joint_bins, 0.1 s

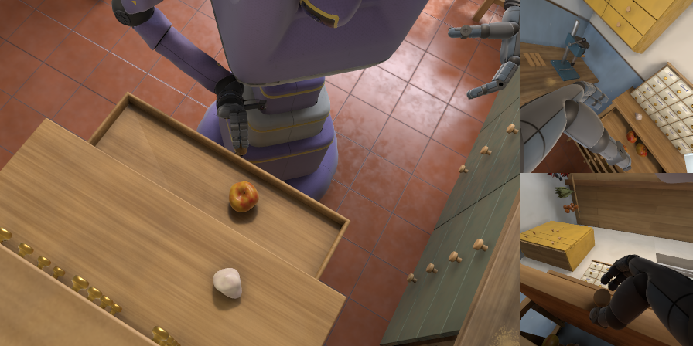R joints -18 30 -42 103 -122 -77 130, 325 -232 17, 98 -16 -12, 11 -10 99, 42, tips 17 10 105, 26 68 106, 7 68 106. L joints 61 41 -26 133 71 -79 118, 412 100 378, 3 -95 -32, -94 -13 32, 83, tips 17 11 104, 26 -92 107, 7 -92 107. Torso joints 451. Camera 767 -397 1074, -33 17 -93, 25 96 9

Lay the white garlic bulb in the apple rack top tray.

127 128 128 129 128 128 128 140 128 125 128 128 132 128 128 132 128 128 128 128 128 128 128 128 255 128 128 128 128 128 128 128 128 128 128
